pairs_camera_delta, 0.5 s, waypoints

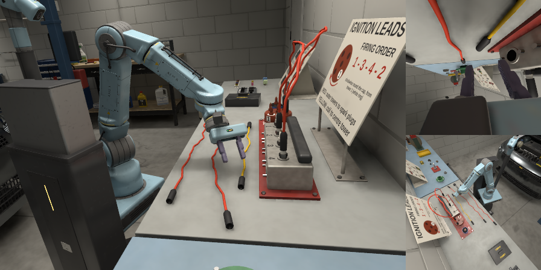R 66 63 749, 25 90 -35, 96 -17 22, 41. Base. Camera 409, -9 -93 -37

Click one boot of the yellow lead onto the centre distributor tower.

position x=+22 y=+61 z=-10 rotation rx=+0.0 ry=+0.1 rz=+0.0 | base forward=+0 left=+0 turn_left=+0.0
